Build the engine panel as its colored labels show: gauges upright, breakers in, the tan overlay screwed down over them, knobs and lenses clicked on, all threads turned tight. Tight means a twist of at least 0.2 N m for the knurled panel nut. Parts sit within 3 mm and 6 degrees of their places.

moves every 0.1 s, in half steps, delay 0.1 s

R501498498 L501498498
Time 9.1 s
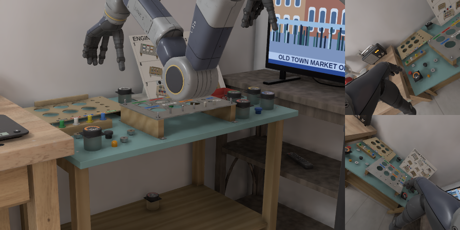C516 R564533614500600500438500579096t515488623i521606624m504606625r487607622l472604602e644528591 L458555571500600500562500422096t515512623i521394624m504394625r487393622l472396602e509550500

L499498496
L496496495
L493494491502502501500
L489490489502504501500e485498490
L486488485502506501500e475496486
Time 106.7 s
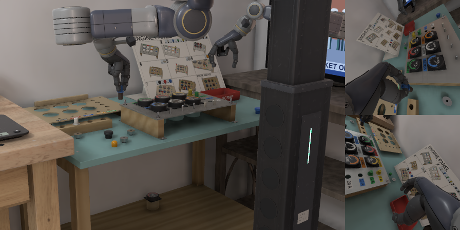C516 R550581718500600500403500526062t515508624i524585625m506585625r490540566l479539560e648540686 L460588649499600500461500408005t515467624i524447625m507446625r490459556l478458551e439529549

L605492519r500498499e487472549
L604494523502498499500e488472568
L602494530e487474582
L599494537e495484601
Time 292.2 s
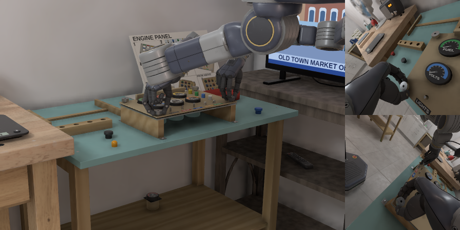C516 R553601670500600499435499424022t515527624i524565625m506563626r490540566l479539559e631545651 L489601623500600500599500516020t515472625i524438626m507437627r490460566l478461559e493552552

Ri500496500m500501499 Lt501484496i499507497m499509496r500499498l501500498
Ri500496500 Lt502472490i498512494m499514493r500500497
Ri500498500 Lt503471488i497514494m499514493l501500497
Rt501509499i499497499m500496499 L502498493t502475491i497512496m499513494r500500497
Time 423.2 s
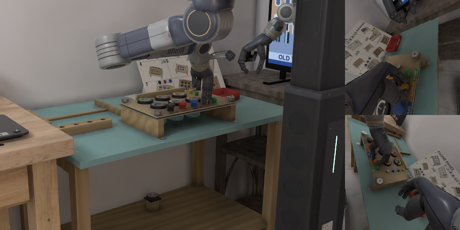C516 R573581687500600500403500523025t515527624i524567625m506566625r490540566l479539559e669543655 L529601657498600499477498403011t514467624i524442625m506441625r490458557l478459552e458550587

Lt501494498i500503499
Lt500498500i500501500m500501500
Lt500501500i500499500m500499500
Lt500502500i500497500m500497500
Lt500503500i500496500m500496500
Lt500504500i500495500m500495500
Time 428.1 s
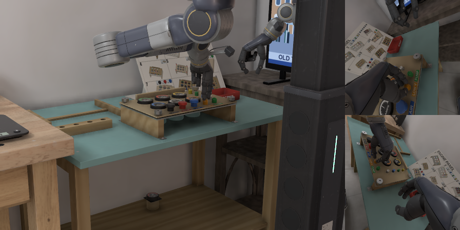C516 R573581687500600500403500523025t515527624i524567625m506566625r490540566l479539559e669543655 L529597656500600500477500403010t514466624i524442625m507440626r490460565l479461559e457548587

L499514498
L499514498
L499512498t501493500i500505500m499506500
L499508498t501494500i500505500
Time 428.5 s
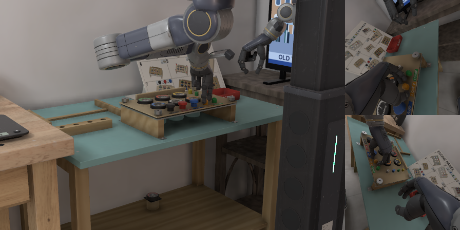C516 R573581687500600500403500523025t515527624i524567625m506566625r490540566l479539559e669543655 L529600657500600500477500403025t514473624i524433625m507433626r490460566l478461559e458550586

Li500505500m500506499
Lt500496500i500505500m500506499
Lt500501500i500505500m500505500
Li500505500m500499500
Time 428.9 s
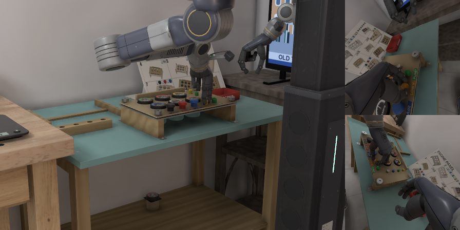C516 R573581687500600500403500523025t515527624i524567625m506566625r490540566l479539559e669543655 L529601657500600500477500403013t515468625i524440626m506440625r490460566l478461559e458551586

Lt500498499i499501499m500501499
Lt500493498i499502499m500503498r500500499l501500499
L499500496t500491498i499503498m500505498r500500497l501500497
L499498496
L499494496r500500497l501500497
Lt501494499i499504499r500500497l501499498
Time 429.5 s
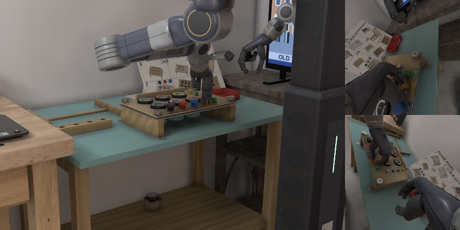C516 R573581687500600500403500523025t515527624i524567625m506566625r490540566l479539559e669543655 L529601657500600500477500403011t515467624i524441625m506440625r490460563l479461557e458551586

Ll501499498
Lt501492498i499505499m500505498r500500497l500500498
Lm499506498l500500498
Lt500491497i499506498r500499497l500500498
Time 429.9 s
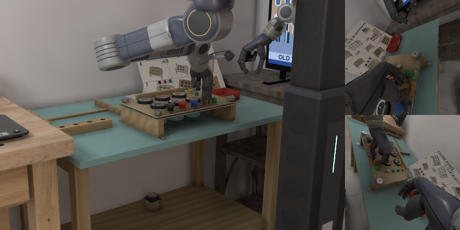C516 R573581687500600500403500523025t515527624i524567625m506566625r490540566l479539559e669543655 L529601657500600500477500403011t515467624i524441625m507440625r490460560l479460554e458550586

Ll500499498
L499496498r500499498
Lt500496499i499503499m500503499r500500499
Lt501500500i500499500m500499500r500501501l500501501
Lt500501500i500498500m500498500
Lt500502500i500497500m500497500
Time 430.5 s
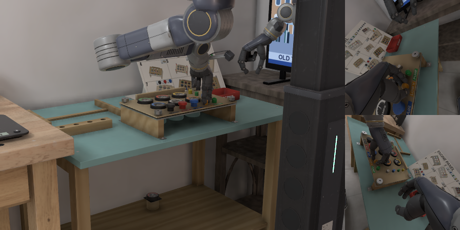C516 R573581687500600500403500523025t515527624i524567625m506566625r490540566l479539559e669543655 L529601657500600500477500403012t515468624i524441625m506440626r490459557l478460552e458550586

Lt500503500i500496500m500496500
Lt500505500i500494500m500494500r500500502l501500502
Lt500504500l500500503
Lr500499504l500500503
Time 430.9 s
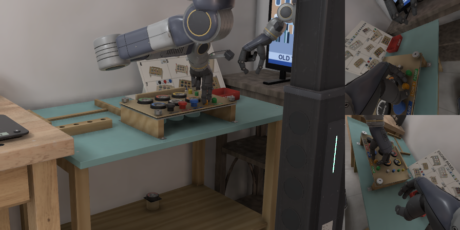C516 R573581687500600500403500523025t515527624i524567625m506566625r490540566l479539559e669543655 L529600657500600500477500403020t515471625i524436625m506436626r490460559l478461553e458550586

Lr500500504
Lm501500500r500500504l501500502
hold
Lr500500502l500500502
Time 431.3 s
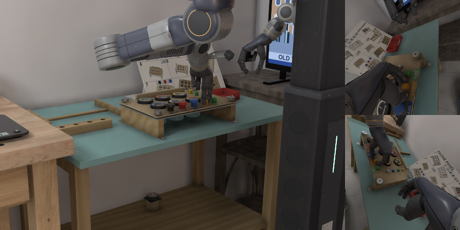C516 R573581687500600500403500523025t515527624i524567625m506566625r490540566l479539559e669543655 L529600657500600500477500403025t515473624i524433625m506433626r490460564l478461556e458550586

L501490498l500500502
L501476498r500500501
L493464491
L481456484e483474484
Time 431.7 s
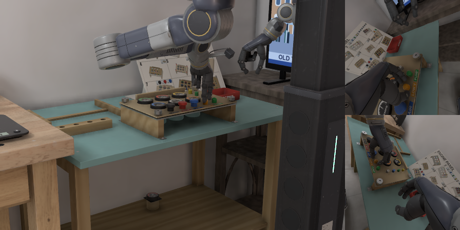C516 R573581687500600500403500523025t515527624i524567625m506566625r490540566l479539559e669543655 L529598657500600500477500403025t515473624i524433625m507433626r490460565l478461559e457549586

L461456471e472468460
L440462456e466470429
L427468445e465474402
L420474441e474478389
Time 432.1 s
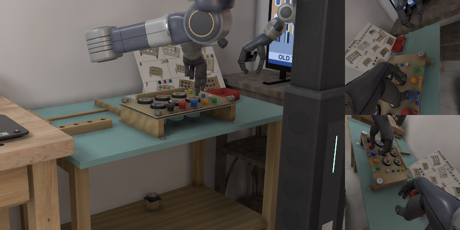C516 R573581687500600500403500523025t515527624i524567625m506566625r490540566l479539559e669543655 L521589651500600500477500403025t515473624i524433625m507433626r490460566l479461559e452543577

L418478442e482480381
L418480442e494482379
L419480439e506486380
L419480439e516484384
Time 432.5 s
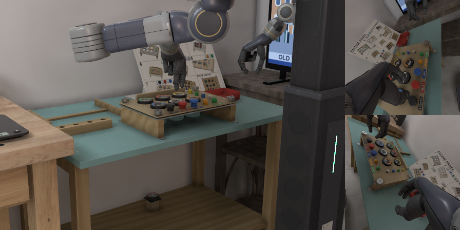C516 R573581687500600500403500523025t515527624i524567625m506566625r490540566l479539559e669543655 L502584638500600500477500403025t515473624i524433625m507433626r490460566l479461559e448539551

L417480440500500500500e527486393
L415482440
L415482440
L417484440
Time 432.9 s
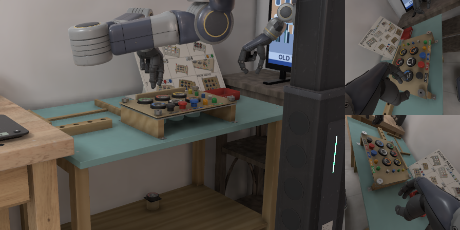C516 R573581687500600500403500523025t515527624i524567625m506566625r490540566l479539559e669543655 L484580625500600501477500403025t515473624i524433625m507433626r490460566l479461559e454537526

L423490445e536506442
L432500450e531506456
L448510460e524510473
L468520476e515512486
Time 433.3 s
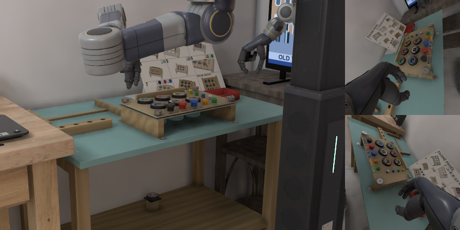C516 R573581687500600500403500523025t515527624i524567625m506566625r490540566l479539559e669543655 L468577614500600501477501403025t515473624i524433625m507433626r490460566l479461559e462539512

L485520490
hold
L501500498
hold
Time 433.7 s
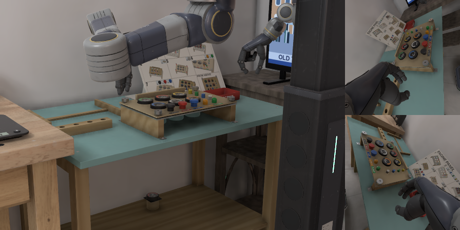C516 R573581687500600500403500523025t515527624i524567625m506566625r490540566l479539559e669543655 L462581610500600500477500403025t515473624i524433625m507433626r490460566l479461559e465541509

hold
hold
hold
L500498500
hold
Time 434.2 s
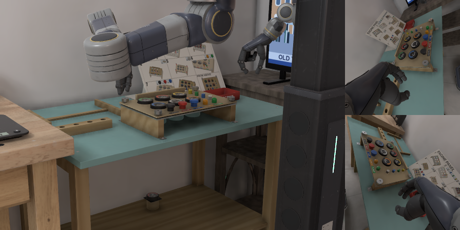C516 R573581687500600500403500523025t515527624i524567625m506566625r490540566l479539559e669543655 L462581610500600500477500403025t515473624i524433625m507433626r490460566l479461559e465541509

L502498499
hold
hold
hold
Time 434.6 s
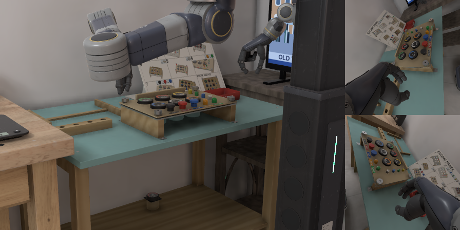C516 R573581687500600500403500523025t515527624i524567625m506566625r490540566l479539559e669543655 L462581610500600500477500403025t515473624i524433625m507433626r490460566l479461559e464541510

hold
hold
hold
hold
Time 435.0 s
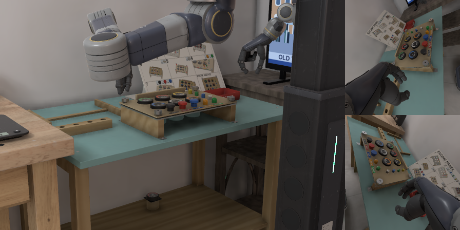C516 R573581687500600500403500523025t515527624i524567625m506566625r490540566l479539559e669543655 L462581610500600500477500403025t515473624i524433625m507433626r490460566l479461559e464541510

done
